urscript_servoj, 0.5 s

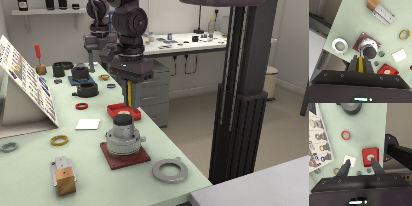R joints 89 49 -114 115 -67 -12 64, 386 -199 182, 0 0 -100, -100 1 -1, 62. L joints 82 39 -106 111 -72 -13 8, 390 137 179, 0 0 -100, 46 -89 0, 20. Torso joints 910. Base. Camera 611 774 471, -38 -84 -40, -91 41 1
servoj([1.5491, 0.8639, -1.9951, 2.0116, -1.1708, -0.2050, 1.1188]) # right
rq_move(111) # right
servoj([1.4257, 0.6891, -1.8437, 1.9367, -1.2600, -0.2352, 0.1357]) # left
rq_move(210) # left
set_torso([0.910])
set_base([0.000, 0.000, 0.0000])

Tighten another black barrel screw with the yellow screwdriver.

servoj([1.5419, 0.8607, -1.9988, 2.0052, -1.1631, -0.2105, 1.1145]) # right
servoj([1.4139, 0.6922, -1.8453, 1.9412, -1.2594, -0.2501, 1.3127]) # left
rq_move(255) # left
set_torso([0.913])
set_base([0.000, 0.000, -0.0001])
